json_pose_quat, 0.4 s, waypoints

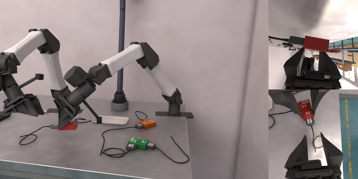R 397 -270 110, 17 55 -82, 98 1 21, 46. L 394 -178 61, 14 -73 -67, 99 9 10, 45. Camera 1211 153 411, -97 -6 -24, -6 100 1
{"right": {"position": [0.397, -0.270, 0.110], "rotation": [0.131, -0.649, -0.698, -0.273], "gripper": 0.046}, "left": {"position": [0.394, -0.178, 0.061], "rotation": [0.331, 0.629, 0.661, -0.240], "gripper": 0.045}}

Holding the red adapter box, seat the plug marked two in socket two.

{"right": {"position": [0.397, -0.274, 0.110], "rotation": [0.129, -0.653, -0.694, -0.274]}, "left": {"position": [0.397, -0.171, 0.017], "rotation": [0.312, 0.614, 0.673, -0.270], "gripper": 0.035}}
